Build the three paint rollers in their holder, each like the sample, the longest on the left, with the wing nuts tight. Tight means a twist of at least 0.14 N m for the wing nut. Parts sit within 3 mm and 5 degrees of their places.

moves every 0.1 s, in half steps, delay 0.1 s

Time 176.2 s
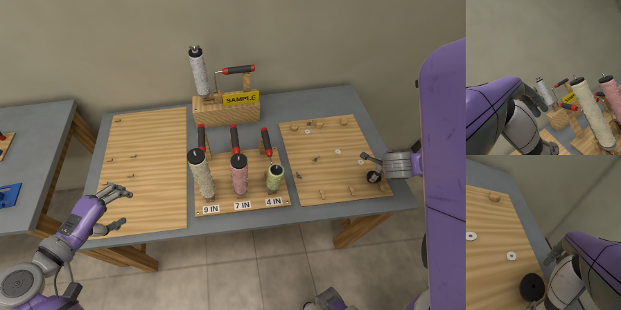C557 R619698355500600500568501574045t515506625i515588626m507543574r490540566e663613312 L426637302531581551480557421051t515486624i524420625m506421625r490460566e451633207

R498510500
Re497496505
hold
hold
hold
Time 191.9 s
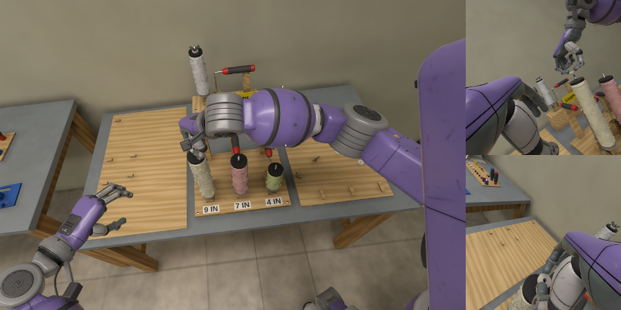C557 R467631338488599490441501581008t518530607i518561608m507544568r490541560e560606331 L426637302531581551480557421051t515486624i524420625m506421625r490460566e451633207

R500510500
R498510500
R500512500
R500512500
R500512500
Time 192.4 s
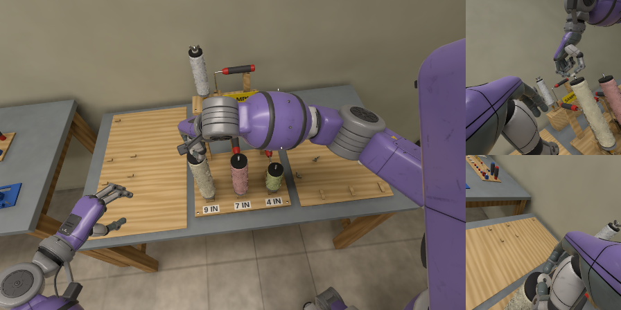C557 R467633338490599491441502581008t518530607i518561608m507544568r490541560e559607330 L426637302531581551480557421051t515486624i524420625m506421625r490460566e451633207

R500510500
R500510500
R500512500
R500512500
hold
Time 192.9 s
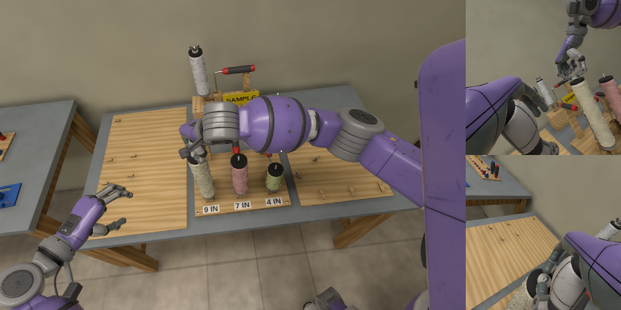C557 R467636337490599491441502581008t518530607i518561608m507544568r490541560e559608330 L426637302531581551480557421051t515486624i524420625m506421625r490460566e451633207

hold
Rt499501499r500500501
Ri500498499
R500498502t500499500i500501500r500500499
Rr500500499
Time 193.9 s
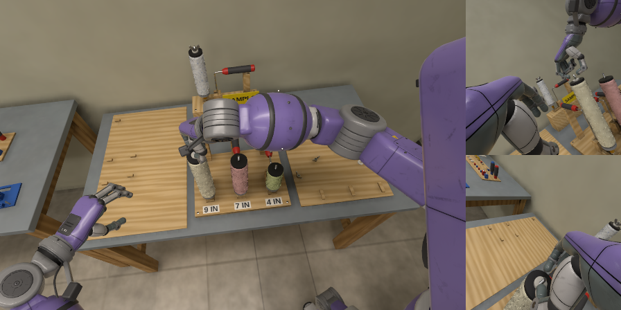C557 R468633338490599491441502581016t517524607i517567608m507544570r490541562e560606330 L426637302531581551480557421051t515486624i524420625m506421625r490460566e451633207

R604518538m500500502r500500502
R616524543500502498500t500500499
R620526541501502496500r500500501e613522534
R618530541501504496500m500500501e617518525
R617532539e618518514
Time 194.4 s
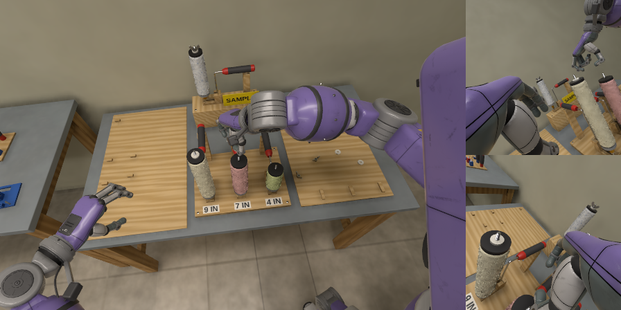C557 R497638349492599494444501583025t517519606i517574607m507543574r490540566e590613341 L426638302531581551480557421051t515486624i524420625m506421625r490460566e451633207

R617536539501502496500e618518504
R615540538501504496500e616516494
R613544538501504496500e615512485
R609550537501504496500e611508476
R609556537e609504470
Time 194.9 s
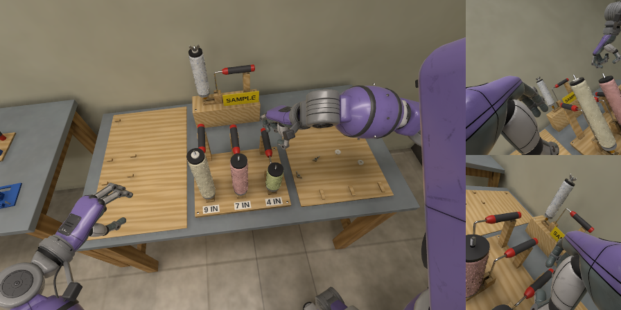C557 R525647358494600495447501585025t517519606i517574607m507543574r490540566e616616340 L426637302531581551480558421051t515486624i524420625m506421625r490460566e451633207

R605558536502504498500e602498464
R603564536503504496500
R600566537
R600572539500504498500
R598574541500504498500
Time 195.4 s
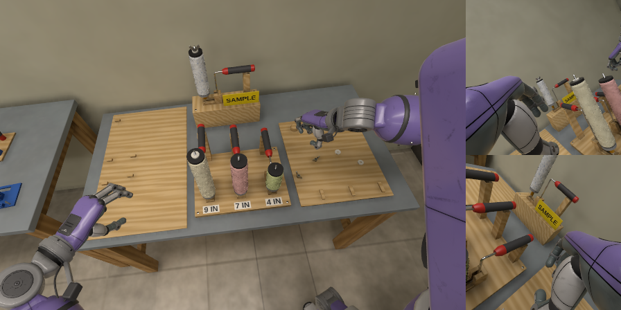C557 R553664368496600497449500586025t517519606i517574607m507543574r490540566e642616331 L426637302531581551480557421051t515486624i524420625m506421625r490460566e451633207

R595576542502504498500
R591578542
R589582541502502498500
R584582538503504496500
R580584537
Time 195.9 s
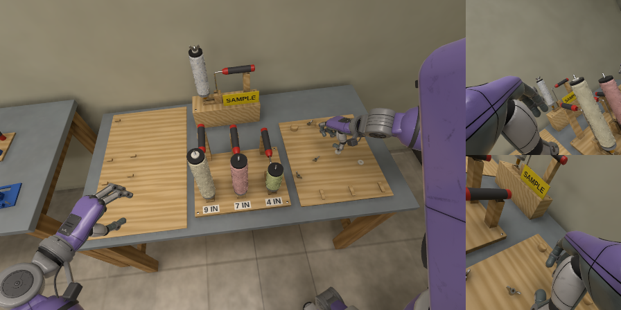C557 R581687380498600499452500588025t517519606i517574607m507543574r490540566e655615321 L426637302531581551480557421051t515486624i524420625m506421625r490460566e451633207

R573590534502504498500
R555588528502504498500e487524503
R531574517503504496500
R509550506
R502526500
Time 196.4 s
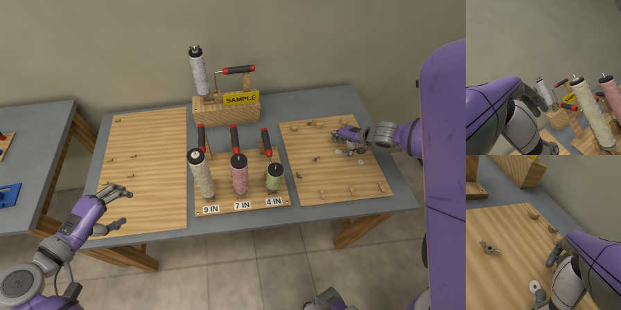C557 R595708387500600500455500589025t517519606i517574607m507543574r490540566e652621321 L426637302531581551480557420051t515486624i524420625m506421625r490460566e451633207

R500508500
hold
hold
R500508500t500502500i500497500
R500518498t500504500i500495500
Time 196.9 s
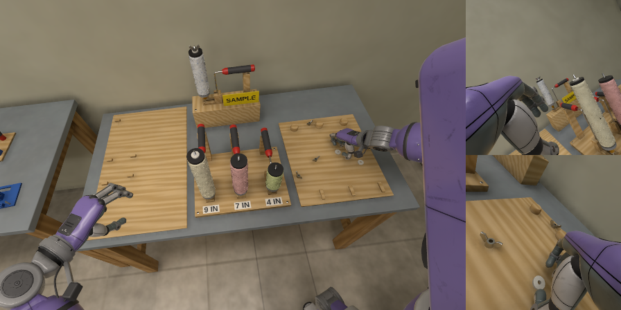C557 R595711387500600501455499589025t517519606i517574607m507543574r490540566e651622321 L426637302531581551480557421051t515486624i524420625m506421625r490460566e451633207

R500520498500502500500t500504500
R500516500i500495500
R500510500t500503500i500495500
Ri501495500
R500500500t501503500i501495500
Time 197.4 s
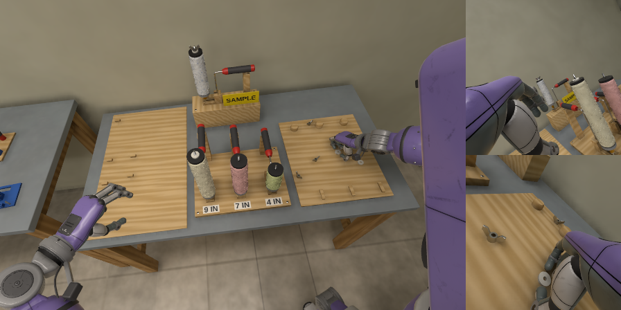C557 R595715387500600501456499590016t517524606i517567608m507543574r490540566e650624321 L426637302531581551480557421051t515486624i524420625m506421625r490460566e451633207

Rt501503500i501495500
Rt500503500i500495500
Rt500504500i500495500
Rt500504500i500495500
Rt500500499i500499499
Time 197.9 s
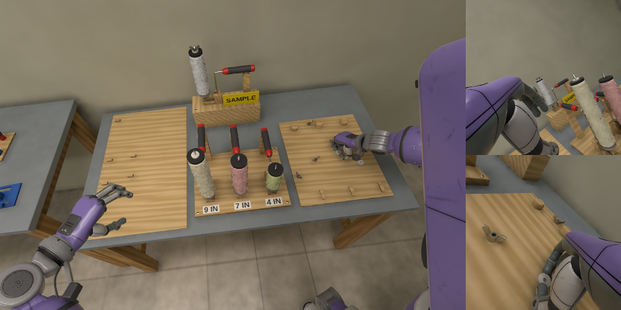C557 R595714387500600501456499590008t517529607i518560608m507543574r490540566e650624321 L426637302531581551480557421051t515486624i524420625m506421625r490460566e451633207

Rt501503498i501497498m500500498r500500498
R500500500m500500497r500500497
R500490500t500504499i501495498m500500497
R498478500m500500497r500500497
R491466492500500502500m500500497r500500497
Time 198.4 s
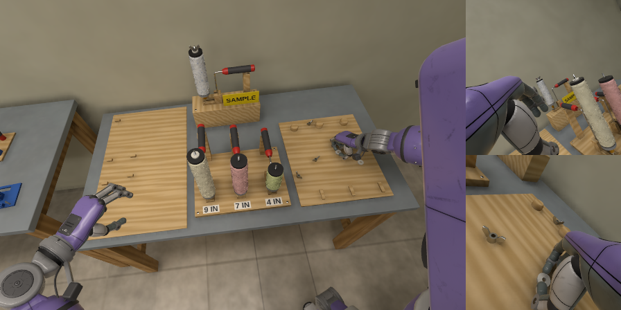C557 R595712387500600501456499590007t518530607i518561608m507543571r490540562e651623321 L426637302531581551480557421051t515486624i524420625m506421625r490460566e451633207

R483456482499500504500m500500497
R466438466m500500497r500501497
R453420453
R440406447500500502500m500500497
R438404446m500501498r500501499
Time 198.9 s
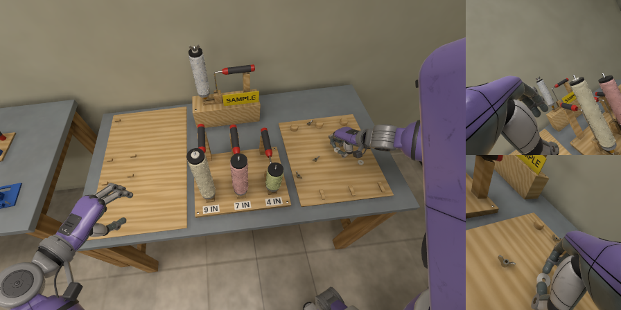C557 R585694378498600501456498590007t518530607i518561608m507543566r490541558e656616319 L426637302531581551480557421051t515486624i524420625m506421625r490460566e451633207

R436404444
R438406446
R435404450e484490519
R431404451e474496527
R428404452
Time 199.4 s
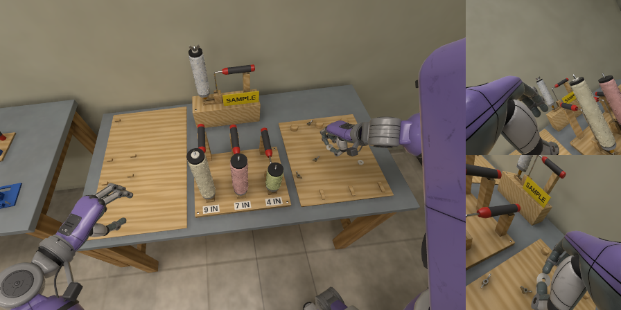C557 R568668363497600501456498590008t518530607i518561608m507544565r490542558e654612323 L426637302531581550480557421051t515486624i524420625m506421625r490460566e451633207

R424406453498500502500
R420410455
R413416457498500502500
R404426460497500504500e392506555
R396436462497498504500e379500550
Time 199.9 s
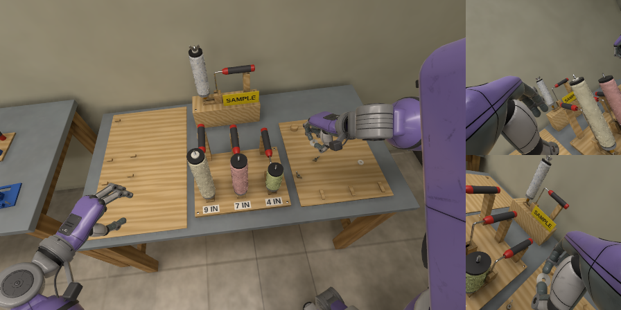C557 R546645351495600500456498590008t518530607i518561608m507544565r490542558e633615335 L426637302531581550480557420051t515486624i524420625m506421625r490460566e451633207

R389454466497498504500e373500539
R384470470497500505500e372502524
R379488473496500507500e377506513
R376498476496500509500e381508502
R384510480496500509500e397510493
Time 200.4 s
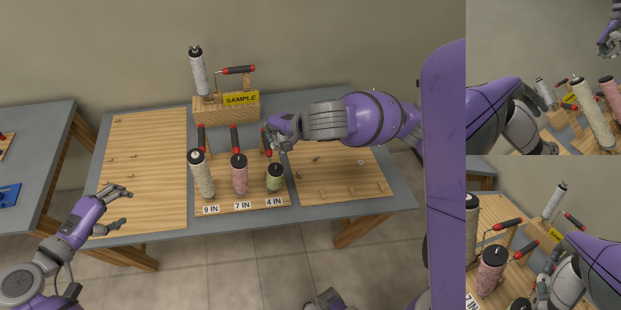C557 R517638344491600496456499590008t518530607i518561608m507544565r490542558e605616341 L426638302531581550480557420051t515486624i524420625m506421625r490460566e451633207

R395516484498500510500e415510486
R421524488498500510500e441514488
R454522494498500508500
R482514500
hold
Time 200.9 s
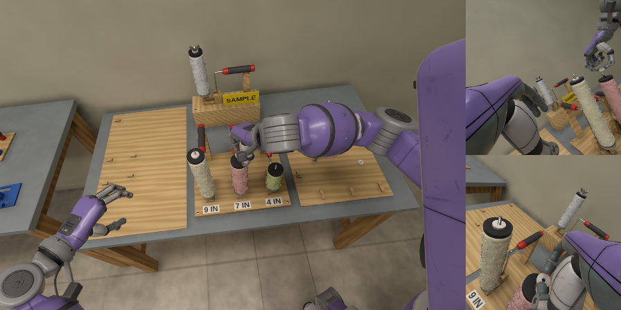C557 R496642340484599494456499590008t518530608i518561608m507544565r490542558e585619339 L426637302531581551480557421051t515486624i524420625m506421625r490460566e451633207

hold
R500502500
hold
hold
R502500502497500504500
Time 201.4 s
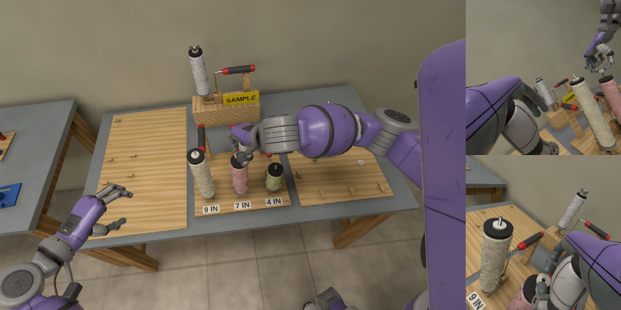C557 R496643340484599494456498590008t518530608i518561608m507544565r490542558e585619339 L426637302531581551480557421051t515486624i524420625m506421625r490460566e451633207

R502504502492500507500
R502506502492500509500
R501506504492500509500
R502508502492500507500
R500510502
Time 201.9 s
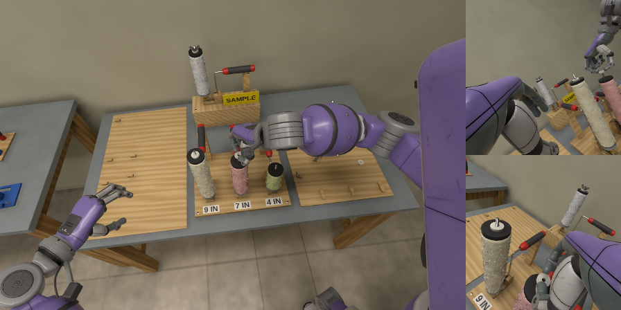C557 R496644341478597487456502590008t518530608i518561608m507544565r490542558e589622339 L426637302531581551480557421051t515486624i524420625m506421625r490460566e451633207

R500512500
R500512500
R500512500
R500512500
R500512500
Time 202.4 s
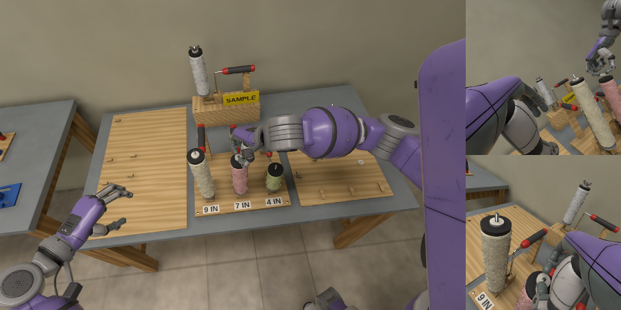C557 R496647341477596487456502590008t518530608i518561608m507544565r490542558e589623338 L426637302531581551480557421051t515486624i524420625m506421625r490460566e451633207

R500510500
R500510500
R500508500
hold
R500502500
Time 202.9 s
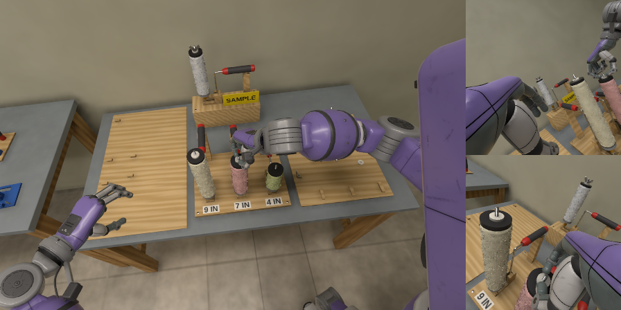C557 R496649341477597487456502590008t518530608i518561608m507544565r490542558e590625338 L426637302531581551480557421051t515486624i524420625m506421625r490460566e451633207

Rt499503497m500500499
Rt499502498
R500498500t499501499i500498499
Rt501500500i500500499m500500501
R500496500t500499500i500501500m500500501
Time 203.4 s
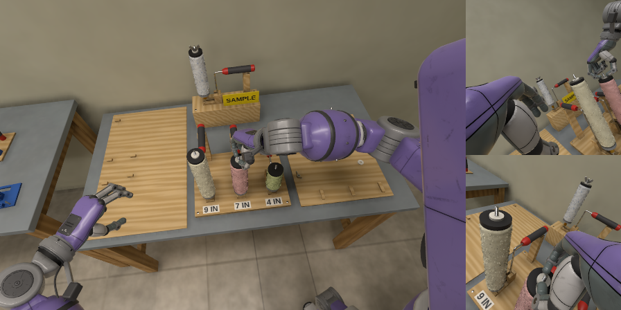C557 R496649341477596487456502590008t518530607i518561609m507544564r490542558e590625338 L426637302531581551480557421051t515486624i524420625m506421625r490460566e451633207

Rt500498500i500502500
R502488500t500497500i500503500
R504474503t499493500i499509500m500499504r500499504
R524470521500504498500t498491499i498512499m500500506r500499505
R558476547503506495500m500500506r500499505
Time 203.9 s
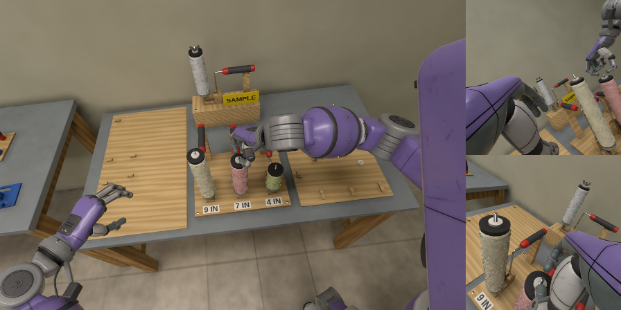C557 R498645343478597487457502590019t517523607i517570608m507543569r490541561e591623339 L426637302531581551480557421051t515486624i524420625m506421625r490460566e451633207

R584482567503508495500m500500505r500499504e577478514
R599488576501508494500t500499500
R604492577501506494500r500500502
R607500575501506494500
R607506574501508494500
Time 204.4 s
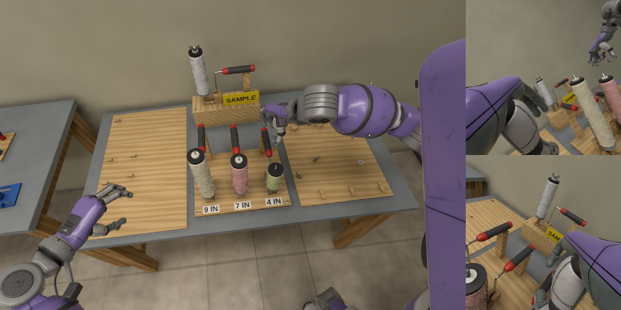C557 R521642360481598490462502593025t516519607i516575607m507543574r490540565e609619341 L426637302531581551480557421051t515486624i524420625m506421625r490460566e451633207

R606516567504510493500e589484484
R612528562504514491500m500500501
R610542550504516489500
R606556539504516489500
R604568530504514489500
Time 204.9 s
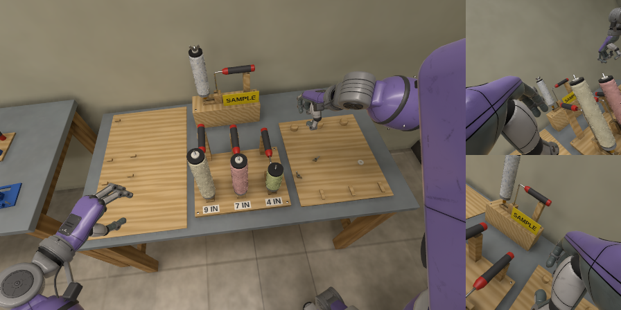C557 R553651377489599496475501597025t516519607i516575607m507543574r490541566e636616334 L426637302531581551480557421051t515486624i524420625m506421625r490460566e451633207

R602578519504514489500
R596582510504514491500
R594588501504510493500
R595590495503508495500
R594590491503506496500
